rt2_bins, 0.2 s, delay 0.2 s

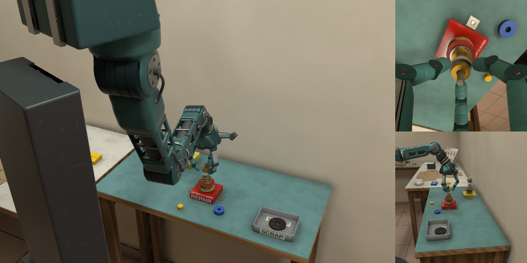R 495 221 122, 0 0 -100, -95 -31 0, 36, tips 0 -26 153, 23 13 152, -23 13 153. Base. Camera -330 -638 949, 59 64 -50, 73 -68 -2

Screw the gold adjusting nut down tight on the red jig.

0 128 128 128 128 128 126 216 128 127 128 126 127 129 130 127 128 128 128 128
